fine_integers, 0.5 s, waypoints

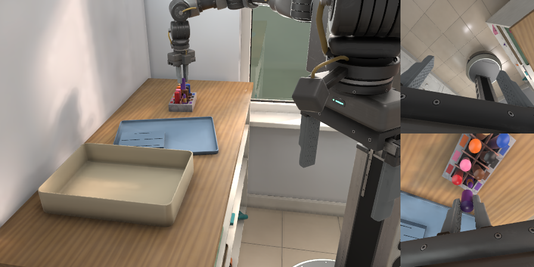R 300 -738 1003, 0 0 -100, -97 -23 0, 21. L 562 393 1260, 0 0 -100, 0 -100 0, 110. Base. Camera 868 657 1519, -37 -81 -46, -90 43 -3
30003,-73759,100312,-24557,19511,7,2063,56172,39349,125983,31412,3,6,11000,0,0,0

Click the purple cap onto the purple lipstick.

29304,-74287,98920,-24587,19543,-3,0,56261,39368,125933,31412,8,-1,11000,6,-2,-2
